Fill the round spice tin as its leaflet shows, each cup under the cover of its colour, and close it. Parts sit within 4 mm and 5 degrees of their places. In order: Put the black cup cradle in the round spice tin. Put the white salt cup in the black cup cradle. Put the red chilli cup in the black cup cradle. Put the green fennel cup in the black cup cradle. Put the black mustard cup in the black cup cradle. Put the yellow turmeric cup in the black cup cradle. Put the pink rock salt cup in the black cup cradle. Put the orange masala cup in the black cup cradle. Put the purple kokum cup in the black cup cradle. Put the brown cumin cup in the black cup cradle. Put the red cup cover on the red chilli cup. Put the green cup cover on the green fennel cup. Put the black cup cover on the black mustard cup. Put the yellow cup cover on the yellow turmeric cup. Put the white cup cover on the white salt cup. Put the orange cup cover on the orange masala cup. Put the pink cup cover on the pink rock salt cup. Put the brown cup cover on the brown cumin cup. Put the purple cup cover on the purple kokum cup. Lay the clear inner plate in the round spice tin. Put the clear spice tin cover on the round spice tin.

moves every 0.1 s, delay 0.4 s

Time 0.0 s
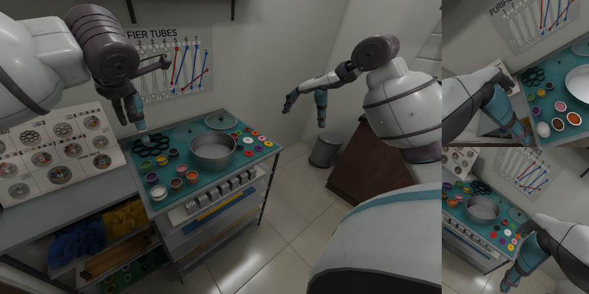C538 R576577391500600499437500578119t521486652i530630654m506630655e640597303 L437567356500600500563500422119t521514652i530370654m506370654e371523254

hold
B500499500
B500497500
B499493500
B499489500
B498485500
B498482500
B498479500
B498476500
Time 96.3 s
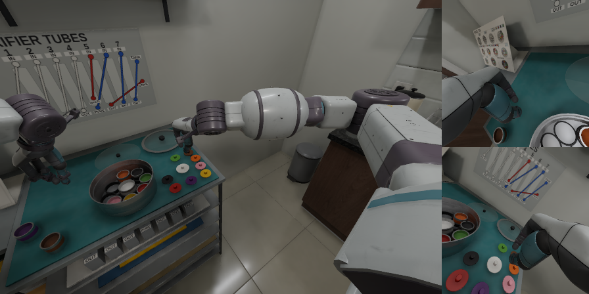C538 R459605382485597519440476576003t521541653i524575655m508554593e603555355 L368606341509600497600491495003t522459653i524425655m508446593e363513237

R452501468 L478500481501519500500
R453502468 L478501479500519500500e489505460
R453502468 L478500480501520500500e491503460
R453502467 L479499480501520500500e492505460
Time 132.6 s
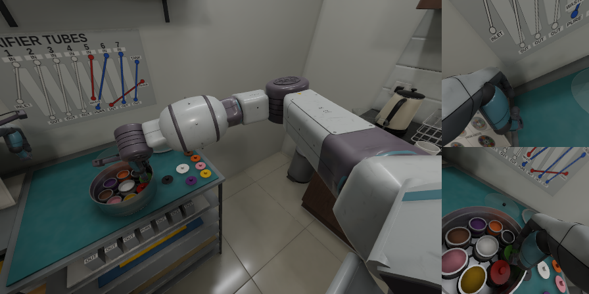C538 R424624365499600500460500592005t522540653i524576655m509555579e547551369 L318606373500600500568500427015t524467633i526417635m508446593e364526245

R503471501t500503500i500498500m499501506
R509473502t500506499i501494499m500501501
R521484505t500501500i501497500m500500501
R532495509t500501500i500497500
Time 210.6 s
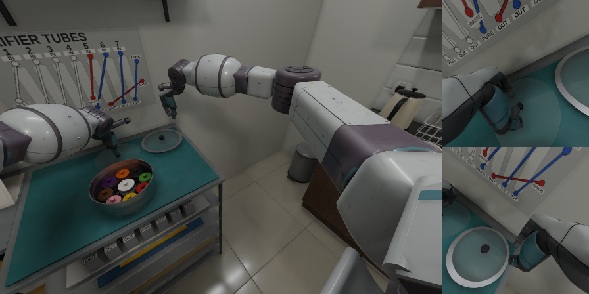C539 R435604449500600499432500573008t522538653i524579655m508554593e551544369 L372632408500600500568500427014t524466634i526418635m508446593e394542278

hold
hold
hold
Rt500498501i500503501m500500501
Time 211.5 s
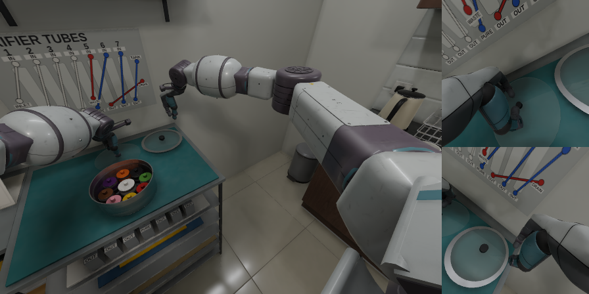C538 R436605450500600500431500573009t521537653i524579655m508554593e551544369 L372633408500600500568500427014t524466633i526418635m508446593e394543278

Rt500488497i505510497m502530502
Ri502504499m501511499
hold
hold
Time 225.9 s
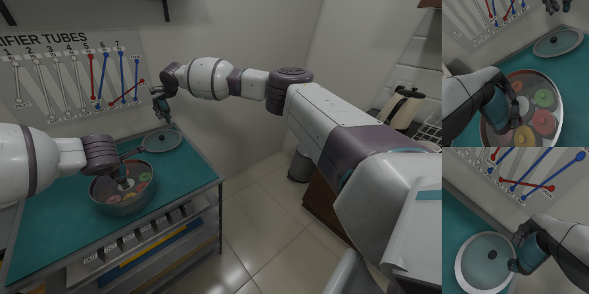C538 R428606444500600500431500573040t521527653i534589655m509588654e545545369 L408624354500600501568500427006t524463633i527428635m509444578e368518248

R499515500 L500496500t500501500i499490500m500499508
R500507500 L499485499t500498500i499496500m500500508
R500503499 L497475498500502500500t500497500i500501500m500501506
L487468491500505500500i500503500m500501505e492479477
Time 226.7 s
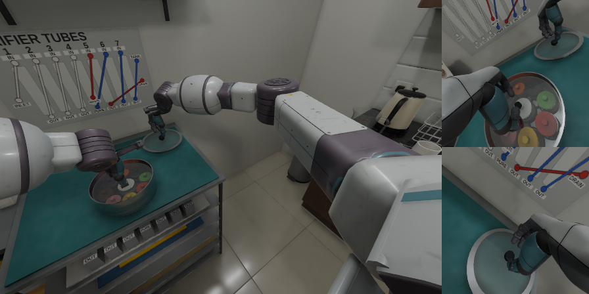C539 R419623439500600500431500573040t521527653i534589655m509588654e540552368 L407620354500600501568501427017t524467633i525415635m509445589e367515245

L456491470500510500500e482498447
L456494470500510500500e484500447
L456495470500510500500e487502450
L456497470500510500500e486514449
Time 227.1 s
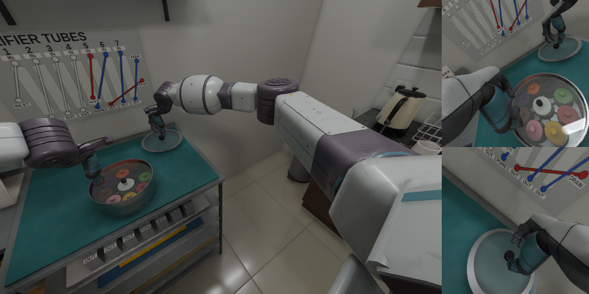C538 R419623439500600500431500573040t521527653i534589655m509588654e540552368 L395607346500600501558500419012t524465633i526419635m509446593e360508229

L456497470500510500500e487521450
L460500473499509500500
L468500478499507500500
L479501485500505500500
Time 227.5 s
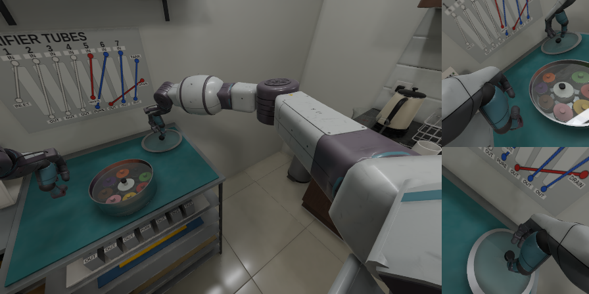C538 R419623439500600500431500573040t521527653i534589655m509588654e540552368 L377605333500600501546501411012t524465633i526419635m509446593e353508207

L488501491500503500500
L494501496
hold
hold
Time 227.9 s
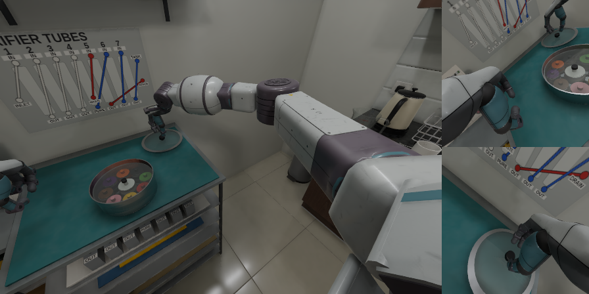C538 R419623439500600500431500573040t521527653i534589655m509588654e540552369 L361604323500600500534500406012t524465633i526419635m509446593e350514190

hold
R501510499
R502520499
R502524499
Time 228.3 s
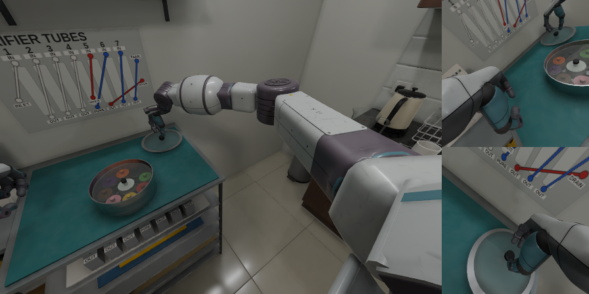C538 R419623439500600500431500573040t521527653i534589655m509588654e540552368 L357604320500600500531500405012t524465633i526419635m509446593e349515186

R500517500e498504499
R500508500
R500502500
hold
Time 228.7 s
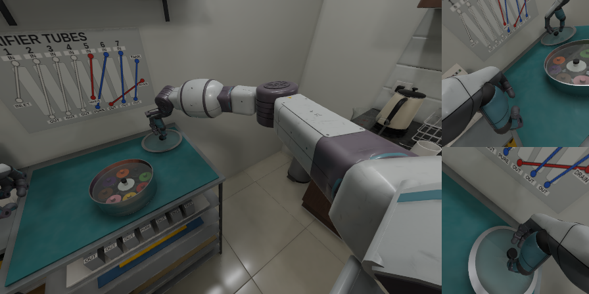C538 R420628439500600500431500573040t521527653i534589655m509588654e540554368 L357604320500600500532500405012t524465633i526419635m509446593e349515186

R500500500t500502500i500498500m500499500
Rt500505500i500495500m500495500
Rt500505500i500495500
Rt500505500i500495500m500495500
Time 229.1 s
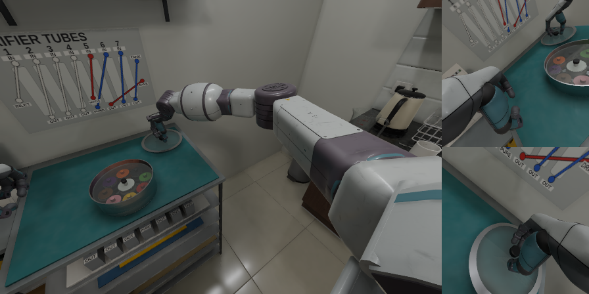C538 R420632439500600500431500573040t521527653i534589655m509588654e539555368 L357605320500600500532500405012t524465633i526419635m509446593e349515186

Rt500504500i500495500m500495500
Rt500504500i500495500m500495500
Rt500504500i500495500m500495500
Rt500504500i500495500m500501500
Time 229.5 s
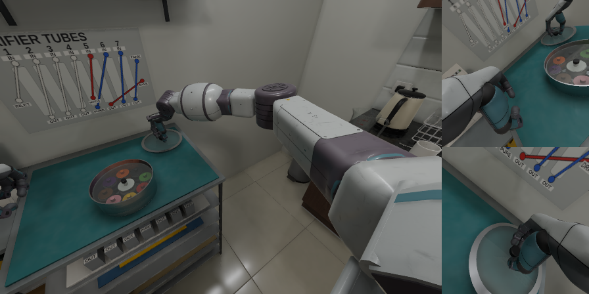C538 R420632438500600500431500573031t522532653i534584655m509583654e539555368 L357605320500600500532500405012t524465633i526419635m509446593e349515186

Rt500504499i499498499m500498499
Rt501513496i499494498m500493497
Rt501516495i499493497m499491497
hold
R500497500t501515496i499492498m499492497
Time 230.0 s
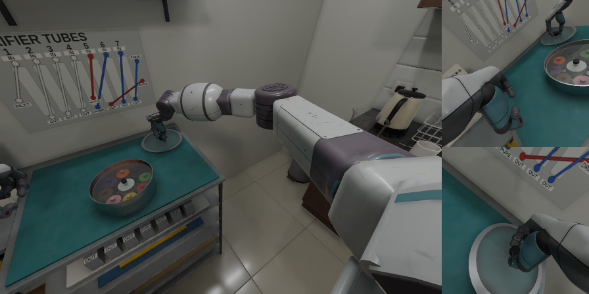C538 R420632439500600500431500573023t522535654i534579655m509580655e539555368 L357605320500600500532500405012t524465633i526419635m509446593e349515186

R500486499m500492497
R499471495
R497459483t501516495i498491497
R495456470t502519494i498490497m500490496e512477503
R493462458t502521494i498489497m499489496e513478502
R492469451t502522493e512482501
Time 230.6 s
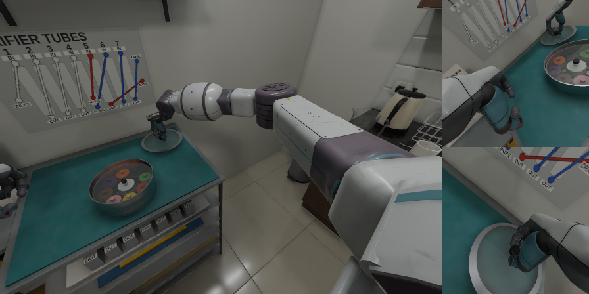C539 R420631438500600500431500573021t522537653i534578654m509578654e540555368 L357605320500600500532500405012t524465633i526419635m509446593e349515186

R491478446e507487501
R491483445499500499500i498489496e506490500
R491488443e502492500
R490489442e498493500
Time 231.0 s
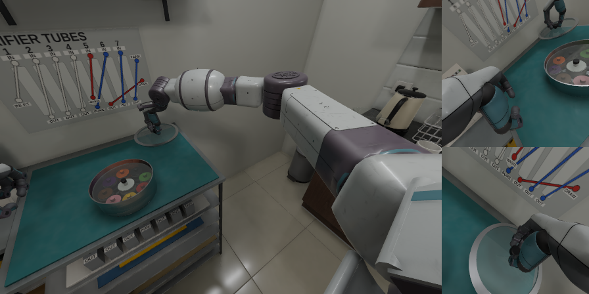C538 R418614428499600501432499573020t522537653i534578655m509578654e545546369 L357604320500600500532500405012t524465633i526419635m509446593e349515186

R491493442e495495500
R490495442e492496500
R490496442e490496500
R491498443e485498499
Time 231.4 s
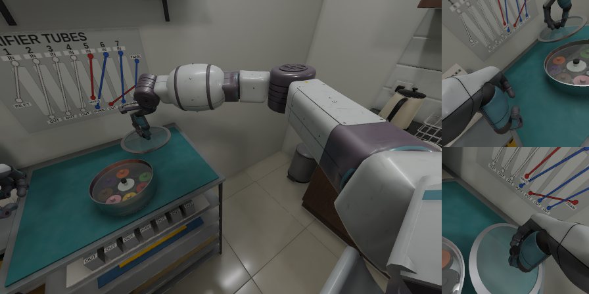C539 R414607406500600501432499573020t522537653i533578654m508578654e547542369 L357604320500600500532500405012t524465633i526419635m509446593e349515186

R492498449e486498499
R493500458e486499499
R496506474e491502500
R498507490
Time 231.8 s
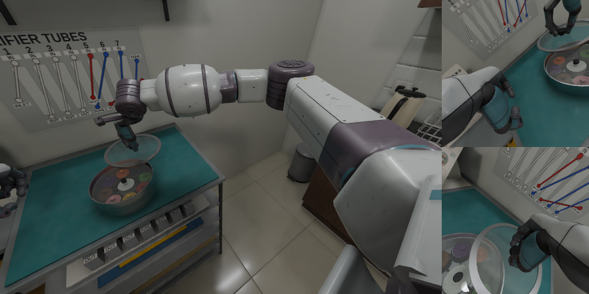C538 R410604382499600501432499573020t522537653i533578654m508578654e545540369 L357604320500600500532500405012t524465633i526419635m509446593e349515186

R500505499
R500502500
R500500500 L500500500
hold
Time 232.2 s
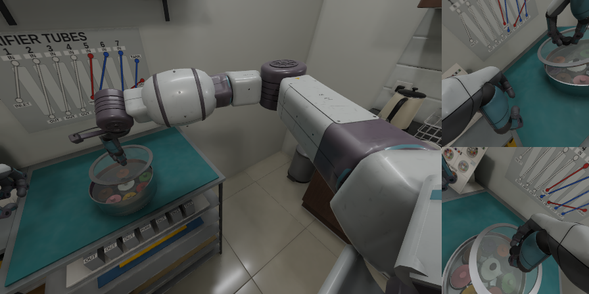C538 R407604365500600500432499573020t522537653i533578654m508578654e540540369 L357604320500600500532500405012t524465633i526419635m509446593e349515186

hold
hold
hold
R503502489
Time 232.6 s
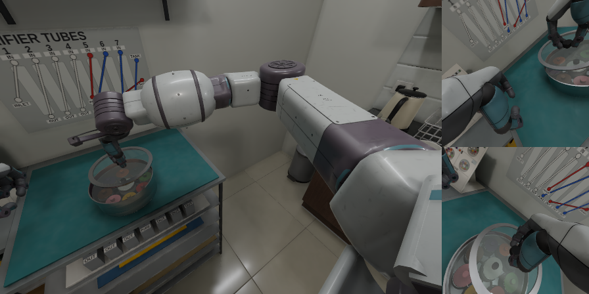C539 R407606364500600500432500573020t522537653i533578654m508578654e540540369 L357604320500600500532500405012t524465633i526419635m509446593e349515186

R505505478501500500500
R505508473501500501500
R504509477501500501500
R503510486e497503499
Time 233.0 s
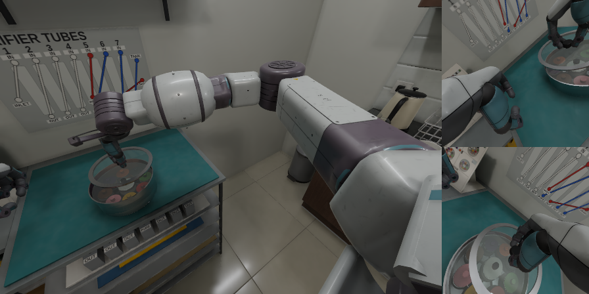C538 R407606364500600500432500573020t522537653i533578654m508578654e540541369 L357604320500600500532500405012t524465633i526419635m509446593e349515186

R501509495e497501499
R500508500
R500508500
R500504500
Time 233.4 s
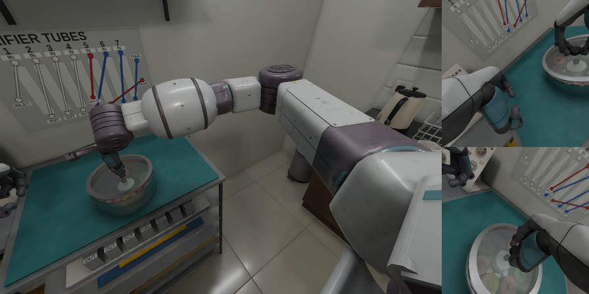C538 R409609355499600501432498573020t522537653i533578654m508578654e540543369 L357604320500600500532500405012t524465633i526419635m509446593e349515186

hold
hold
hold
Rt500516496i499491498m500492497
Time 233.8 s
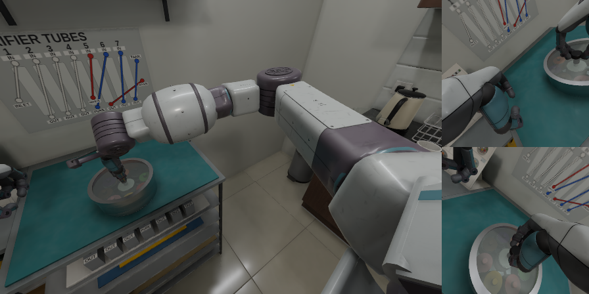C538 R409613354499600501432498573020t522537653i533578654m508578654e539545369 L357605320500600500532500405012t524465633i526419635m509446593e349515186

Rt500506499i500497499m500497499
Rt500499500i500501500m500501500
hold
Ri500501500m500501500
Rt500499500i500501500m500501500
Rt500497500i500503500m500503500
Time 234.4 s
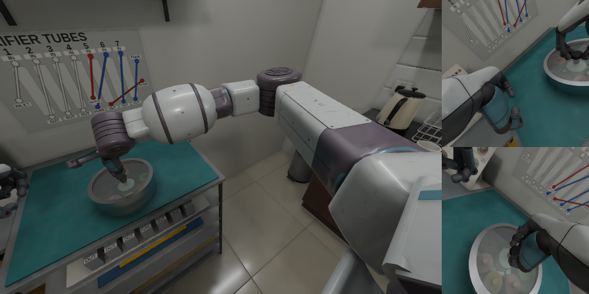C538 R409613354499600501432498573021t521537653i534578655m508578654e539545369 L357604320500600500532500405012t524465633i526419635m509446593e349515186

Rt500494500i499507500m500507500
Rt500493500i500506500m500507500
Rt500493500m501504500
Rt500494500
R500500500
R500497500t500498501
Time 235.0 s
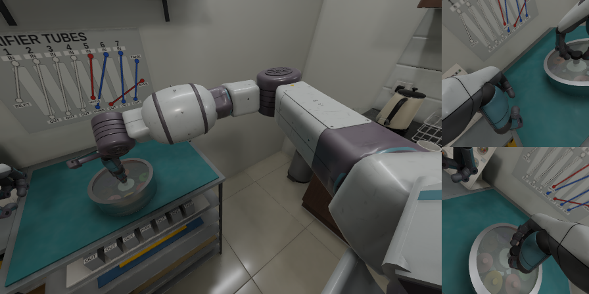C538 R409613354499600501432498573027t521534653i534581654m508581654e539545369 L357604320500600500532500405012t524465633i526419635m509446593e349515186

R500486500
R502474501i500502500m500501500
R508465503t500501500e511480501
R516462505i500502500m500502500e518478501
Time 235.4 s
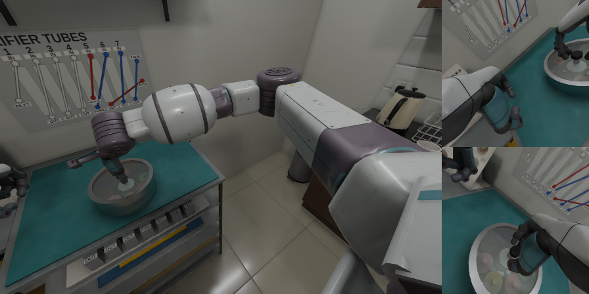C538 R409613354499600501432498573039t521527653i534587655m509587654e539545369 L357604320500600500532500405012t524465633i526419635m509446593e349515186

R526464509t500499500i500502500m500503500e530482501
R536472514t500499500m500502500e540487500
R543481517t500498500i500503500m500503500e547491498
R546488518t500499500i500501500m500501500e550495496
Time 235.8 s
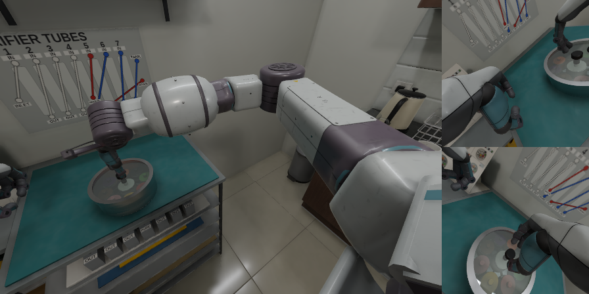C538 R410605355499600501432498573041t521526654i534588655m509587654e541541369 L357604320500600500532500405012t524465633i526419635m509446593e349515186

R542493516t500497500i500502500m500503500
R536498513t500499500i500501500m500501500
R525500509t500498500i500502500m500502500
R515501506
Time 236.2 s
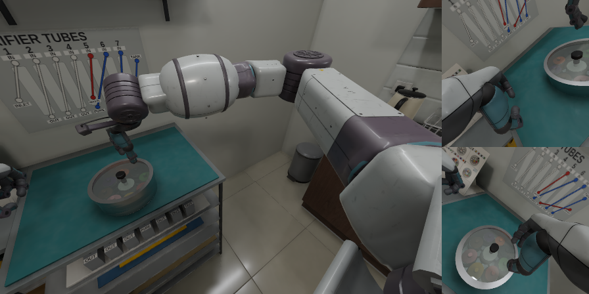C538 R424593359499600502432498573044t521526653i534590655m509590654e556535369 L357605320500600500532500405012t524465633i526419635m509446593e349515186

R506502503
hold
hold
hold
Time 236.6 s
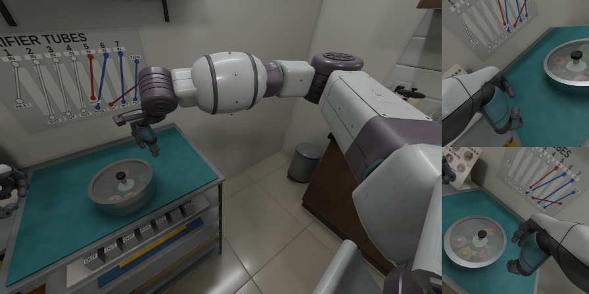C538 R438591365498600501432498573048t521524653i534592655m509592655e572536367 L357605320500600500532500405012t524465633i526419635m509446593e349516187

hold
hold
hold
hold
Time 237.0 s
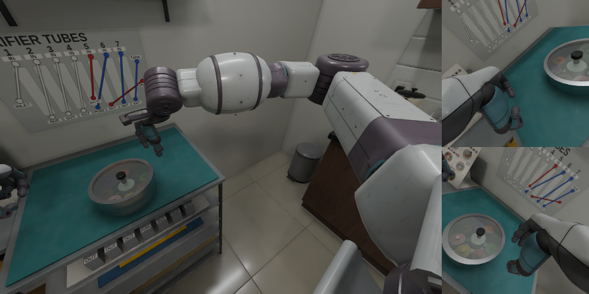C538 R440592366499600501432498573049t521523653i534593655m509593655e574536366 L357605320500600500532500405012t524465633i526419635m509446593e349516187

hold
hold
hold
hold
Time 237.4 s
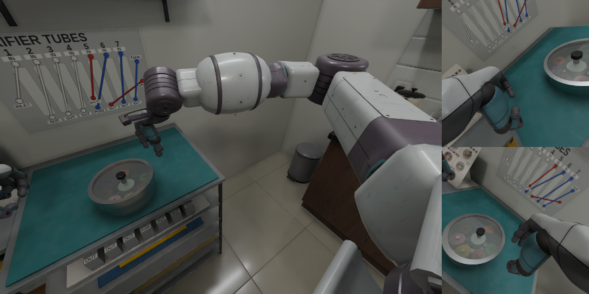C538 R440592366499600501432498573049t521523653i534593655m509593655e574536366 L357605320500600500532500405012t524465633i526419635m509446593e349516187

hold
hold
hold
hold
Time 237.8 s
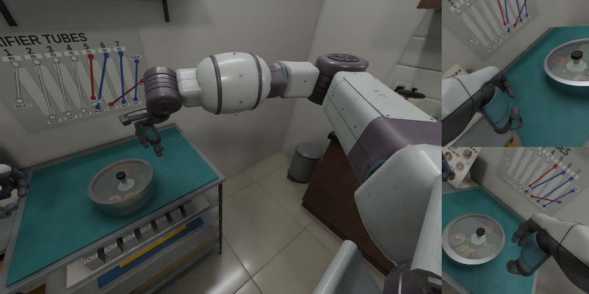C538 R440592366499600501432498573049t521523653i534593655m509593655e574536366 L357605320500600500532500405012t524465633i526419635m509446593e349516187

done
